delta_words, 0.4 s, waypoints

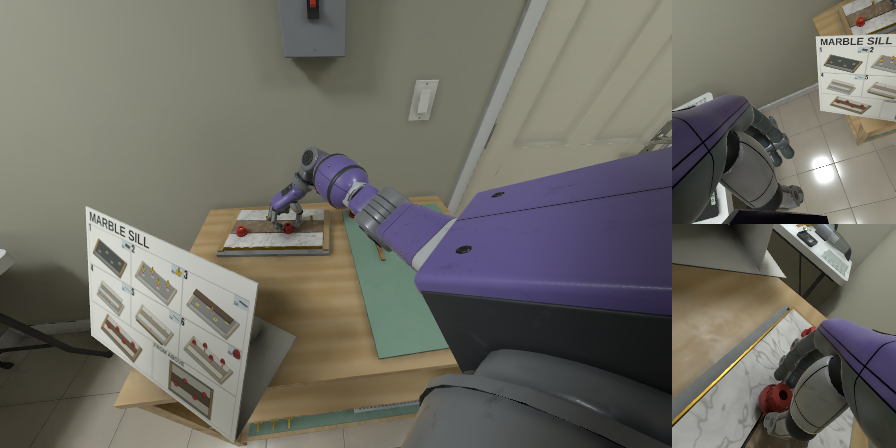R -149 477 537, 0 100 0, -98 0 -20, 35, tips 15 22 124, 24 72 125, 7 72 126, -10 40 66. L -557 31 18, 14 91 -40, 30 -42 -85, 30, tips 15 -24 125, 23 -69 125, 6 -69 125, -10 -40 66. Base. Head -49 41. Camera 534, 0 66 75, 100 0 0

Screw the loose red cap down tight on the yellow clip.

R down 3 away 2 cw 2 close 19t500509500i500491500m500491500r500499500 L right 0 close 1t500500500m500500501r500500500 B500500500 E501500
